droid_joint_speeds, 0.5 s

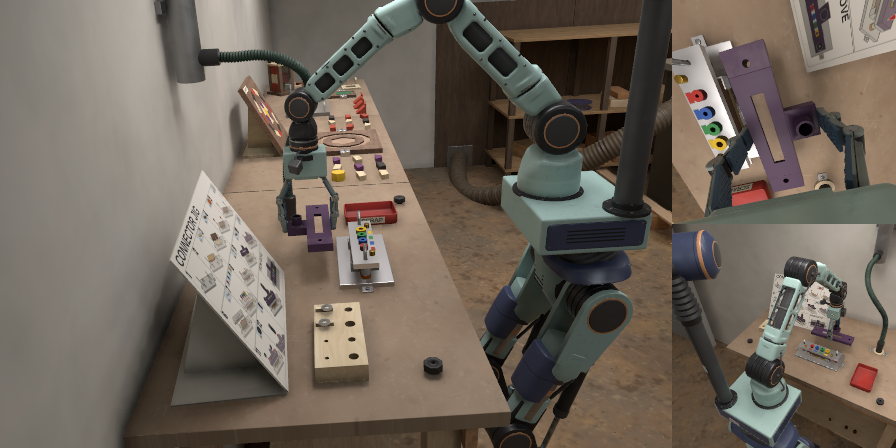R joints 4 38 -3 93 3 49 -100, 566 -52 956, 1 0 -100, 100 3 1, 99. Torso joints 398. Base. Camera 515 1208 1503, -1 -92 -40, -100 3 -5

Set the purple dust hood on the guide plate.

[-0.08, -0.47, 0.00, 0.66, -0.02, -0.19, 0.13, 0.35, 0.000, 0.000, 0.000, 0.000]
